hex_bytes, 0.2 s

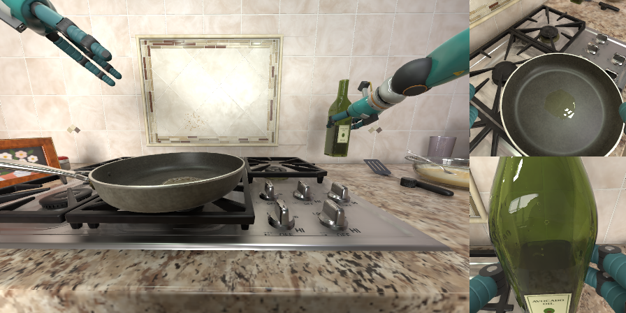R 378 -10 573, -2 40 92, 100 -1 3, 52, tips 0 -36 145, 12 34 147, -12 34 147. L -251 -118 334, 65 63 43, 54 0 -84, 126, tips 0 76 145, 12 -74 147, -12 -74 147. Base. Head 0 10. Camera 185, 0 18 98, 100 0 0

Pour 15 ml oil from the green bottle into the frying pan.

6668168BD800800800B3F800800800800800800800800800800800800800800800000800800800800800800800800800800800800800800
